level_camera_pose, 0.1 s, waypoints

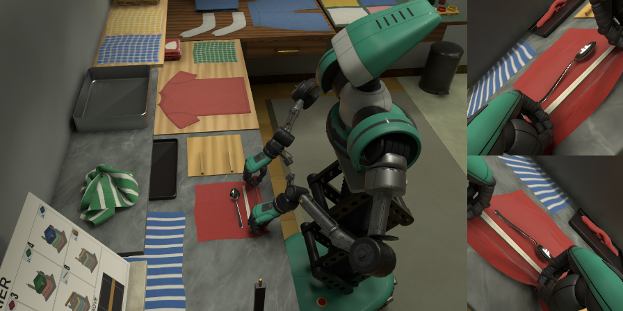R 79 1171 1162, -1 100 1, -96 -1 -28, 0, tips 16 43 122, 20 56 124, 4 55 124, -13 53 122, -27 55 109. L 93 1194 971, -2 100 1, 100 2 -9, 0, tips 16 -43 121, 21 -56 124, 5 -58 124, -12 -55 122, -28 -57 109. Base. Camera 1210, 0 66 75, 100 0 0
R520793540499600501404499472000t500500500i500500500m500500500r500500500l500500500 L523798493498600501600502491000t500500500i500500500m500500500r500500500l500500500 B500500500

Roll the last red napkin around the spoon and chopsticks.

R520793541t501506498i500495498m499500500r500501500l500501500 L523796493499600501600502491000t500503501i500500501m500499501r500501500
